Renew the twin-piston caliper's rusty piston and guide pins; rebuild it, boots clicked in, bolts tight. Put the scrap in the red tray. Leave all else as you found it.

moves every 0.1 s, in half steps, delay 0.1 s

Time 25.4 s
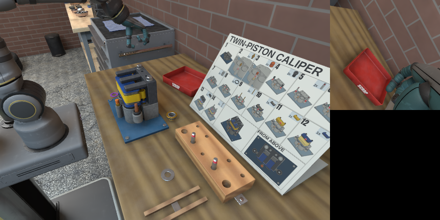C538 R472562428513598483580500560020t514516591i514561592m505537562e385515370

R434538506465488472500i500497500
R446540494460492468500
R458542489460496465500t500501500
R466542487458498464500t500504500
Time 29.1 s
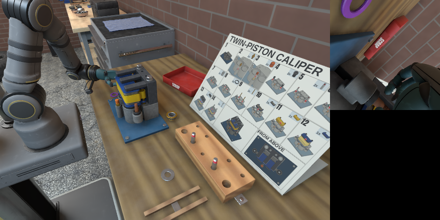C538 R455591411565505424576500565013t514521591i514558592m505537562e411520386

hold
R503500499
hold
Rt500503500i500497500
Rt501505500i501495500
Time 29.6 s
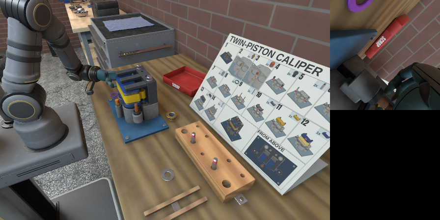C538 R456591411565505424576500565013t514521591i514557592m505537562e411520386

hold
Ri501495500
Ri500495500
Rt500501500i500495500
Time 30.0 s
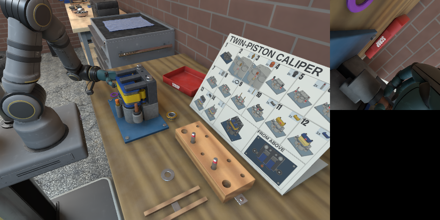C538 R456591411565505424576500565005t515526591i515551592m505537562e411520386

Rt500502500i500495500
Rt500503500i501495500
Ri500499500
Rt500504499i500500499
Rt500505497i501493496
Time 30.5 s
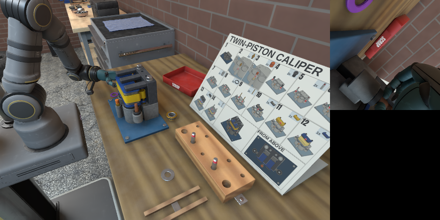C538 R456591411565505424576500565001t515529591i515548592m505537562e411520386

Rt502516490i504483488m500500498
Rt504524481i507475479m500500497
Rt504527478i507474476
Ri507473475m500500497
R501496498t504528477
R501492498m500500497
R501488498
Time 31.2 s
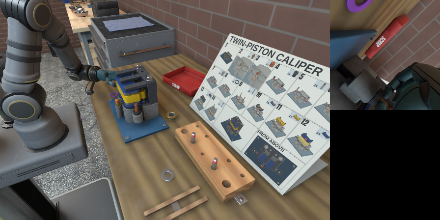C538 R456591411565505424576500565000t515529592i516548592m505537558e411520385

R503484499
R502480501t504527476m500500498
R502478501
R502470501
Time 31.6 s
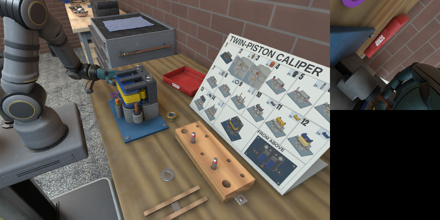C538 R456589411565505424576501565000t516529592i516548592m505537555e408519384

R502458501m500500498
R500450500
R500450500
R500462500m500501499
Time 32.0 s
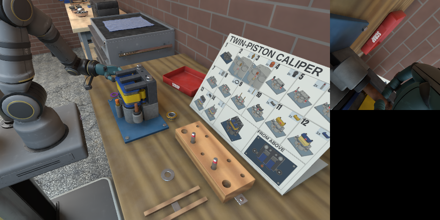C538 R456583411565505424576500565000t517530591i516548592m505537553e399516380

hold
hold
R503502499
hold
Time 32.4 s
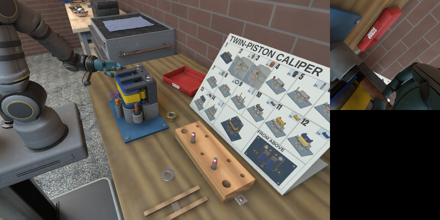C538 R456580411565505424576500565000t517531591i515548592m505538553e395515379

hold
hold
R512488507507502504500
R524474515514502507500
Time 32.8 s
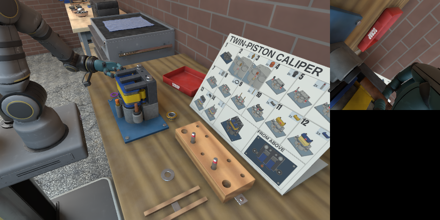C538 R456580411565506424576500565000t517531591i515548592m505538553e395515379

R542452527525506513500
R556436536534506520500
R567430544542508524500
R572438547545508526500
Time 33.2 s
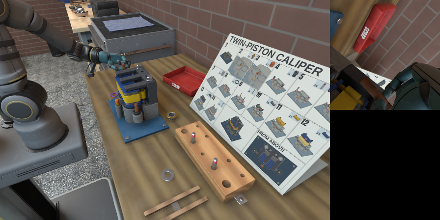C538 R463573416561522424579497562000t517531591i515548592m505538553e388515376

R574464548545508526500
R577490547545508526500
R577514547545508526500
R578526545547508527500
